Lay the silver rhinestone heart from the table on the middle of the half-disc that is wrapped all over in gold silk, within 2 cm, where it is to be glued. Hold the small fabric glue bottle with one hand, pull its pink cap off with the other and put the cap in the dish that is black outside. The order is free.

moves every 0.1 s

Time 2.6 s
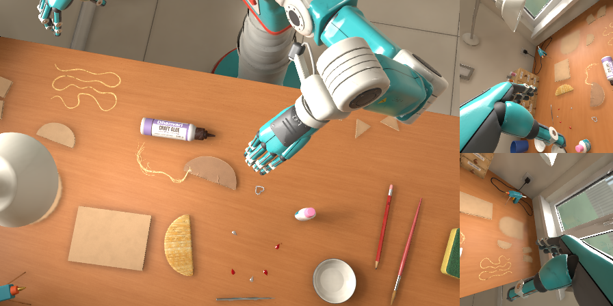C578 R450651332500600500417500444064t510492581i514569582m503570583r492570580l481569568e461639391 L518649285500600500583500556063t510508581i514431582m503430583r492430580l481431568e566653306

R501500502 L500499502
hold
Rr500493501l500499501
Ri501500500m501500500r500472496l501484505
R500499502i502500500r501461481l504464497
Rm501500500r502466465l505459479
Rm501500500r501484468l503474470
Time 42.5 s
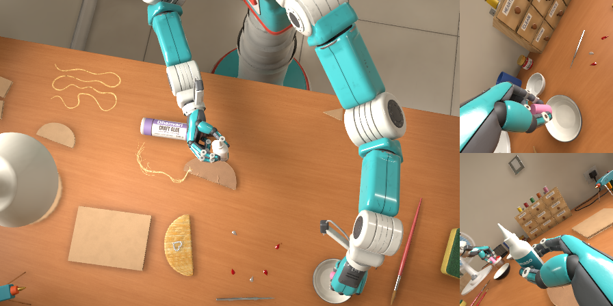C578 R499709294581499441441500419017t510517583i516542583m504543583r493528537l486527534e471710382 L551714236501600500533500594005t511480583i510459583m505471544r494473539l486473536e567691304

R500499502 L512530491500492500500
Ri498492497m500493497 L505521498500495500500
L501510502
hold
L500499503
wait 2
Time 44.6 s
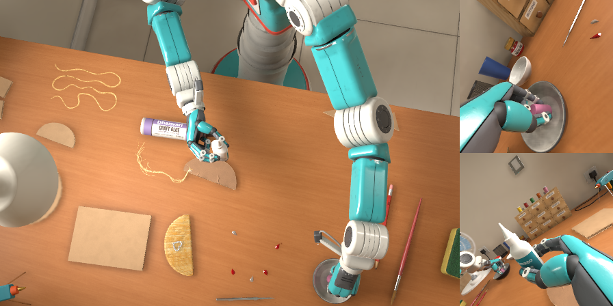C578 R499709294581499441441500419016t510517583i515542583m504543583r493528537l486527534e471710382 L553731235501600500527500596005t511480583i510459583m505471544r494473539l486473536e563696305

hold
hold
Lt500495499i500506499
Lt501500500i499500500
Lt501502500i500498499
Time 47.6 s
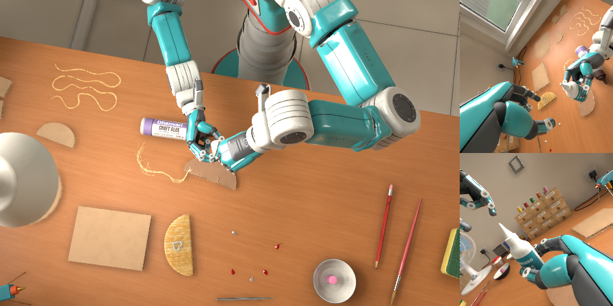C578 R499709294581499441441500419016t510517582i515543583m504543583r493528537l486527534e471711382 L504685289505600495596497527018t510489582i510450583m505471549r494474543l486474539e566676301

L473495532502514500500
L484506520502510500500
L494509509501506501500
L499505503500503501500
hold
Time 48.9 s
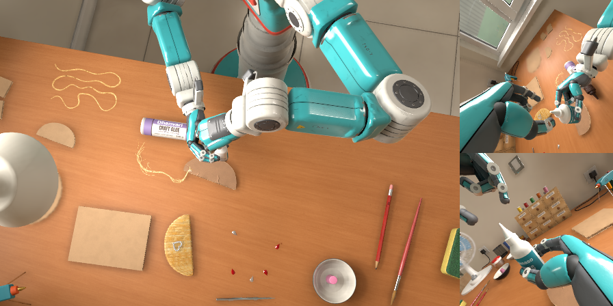C578 R499709294581499441441500419016t510517582i515543583m504543583r493528537l486527534e471711382 L498687296504600496599496514018t510489582i510450583m505471549r494474543l486474539e566665302

L502505500499500501500
L503512499499500502500
L503517499
L503519499499500501500
L502518500
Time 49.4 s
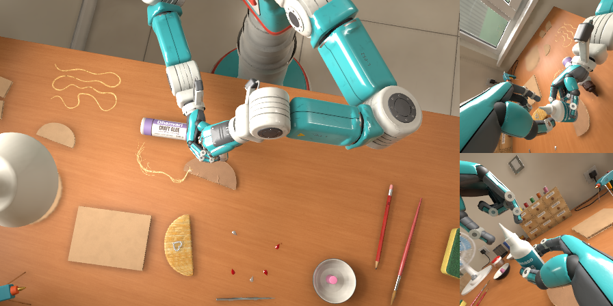C578 R499709294581499441441500419016t510517582i515543583m504543583r493528537l486527534e471711382 L499695295502600495599499514018t510489582i510450583m505471549r494474543l486474539e566675301

L502514501
Rt500516495i499492498m499492497 L501507502
L501502502
hold
hold
Lt500495500i500505500
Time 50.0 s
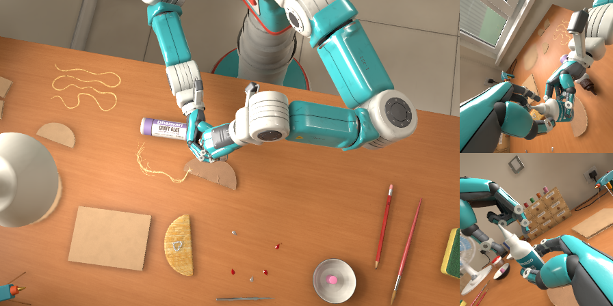C578 R499709294581499441441500419016t509517582i515543583m503543583r493528537l486527534e471711382 L499698295502600495599499514018t510489582i510450583m505471549r494474543l486474539e566679301

hold
Lt500495500
Lt500495500i500505500
Lt500495500
Lt500496500i500505500
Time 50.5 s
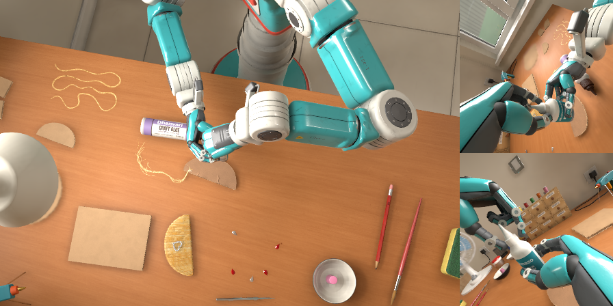C578 R499709294581499441441500419016t509517582i515543583m503543583r493528537l486527534e471711382 L499698295502600495599499514007t510482582i510457583m505471549r494474543l486474539e566679301

Lt500495500i500505500
Lt500500499
Lt501494498i501505498
Lt501491497i501507497m500500498r500500498l500500498
Lt501489498
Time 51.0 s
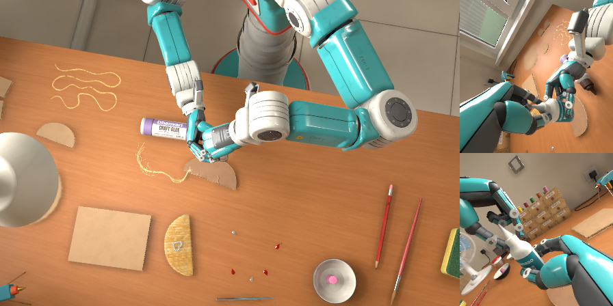C578 R499709294581499441441500419016t509517582i515543583m503543583r493528537l486527534e471711382 L499698295502600495599499514005t510480582i510459583m505471548r494474543l486474539e566679301

Lt501491498
Lt500493498m500500498r500500498l500500498
Lt500494498
Lr500499499l500499499
Li501506499
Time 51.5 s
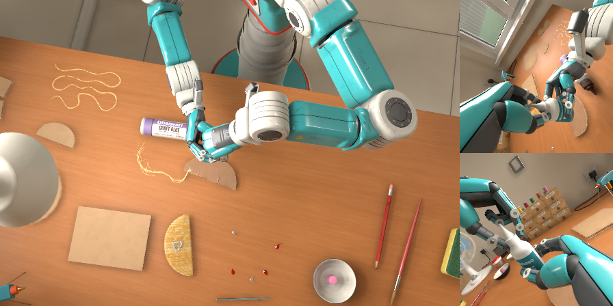C578 R499709294581499441441500419016t509517582i515543583m503543583r493528537l486527534e471711382 L499698295502600495599499514004t510480582i510459582m505471545r494474540l486474536e566679301

Rt501508498i500496498m500495498
R500499502t501500500i500499500m500499500
Rt500498500i500502500m500502500
R499499503t500497500i500505500m500505500
R495499506t500491500i500512500m500511500r500500501l500500501
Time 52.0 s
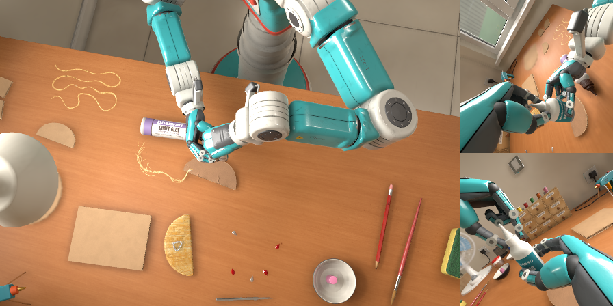C578 R498709294581499441441500419021t510514582i515545583m503546583r493528537l486527534e471711382 L499698295502600495599499514004t510479582i510459583m505471545r494473540l486473536e566679301

R489499511t500481499i500520499m500519499r501498502l500499502
R478499518t500485500i500516500m500515500r500499504 L504499499e502503501
R465499527r500499502l501499504 L510499495e502514503
R463499529i500502500m501503500r500500502 L520500488500497501500e504528508
R471499523 L532501480501491501500e503536512
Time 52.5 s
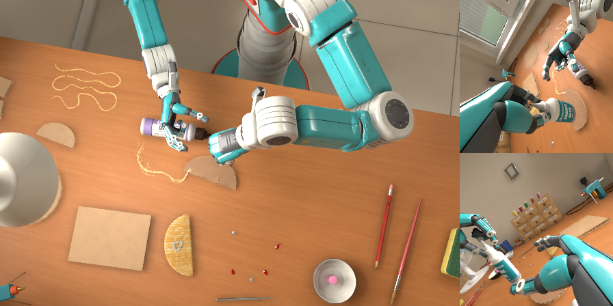C578 R485709304581499441441500419057t509497582i515564583m504564583r493527540l486526538e459706392 L503698292501600495599499516004t510479582i510459583m505471545r494473540l486473536e567686303

R484499514r500500501 L541502474502487501500e505533515
R494499506t500501500r500500501l500500501 L544503472502486501500
Rr500500501 L544503473501485501500
Rr500500501 L544502473501485501500
R501499502r500500501 L543503473502485501500t501493498i501508497
